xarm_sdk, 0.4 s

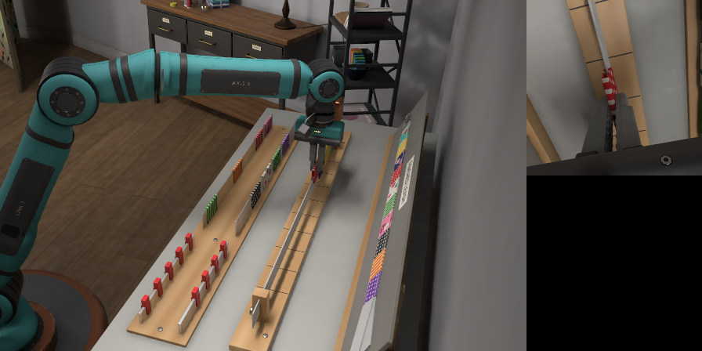R 620 604 88, 0 0 -100, -95 -33 0, 6. Camera 1203 -444 799, -49 69 -53, 81 59 2
arm.set_servo_cartesian([620.4, 604.4, 88.3, -180.0, 0.0, -71.0])
arm.set_gripper_position(44)

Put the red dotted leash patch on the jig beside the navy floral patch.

arm.set_servo_cartesian([619.9, 604.9, 59.9, -179.9, 0.0, -70.9])
arm.set_gripper_position(0)
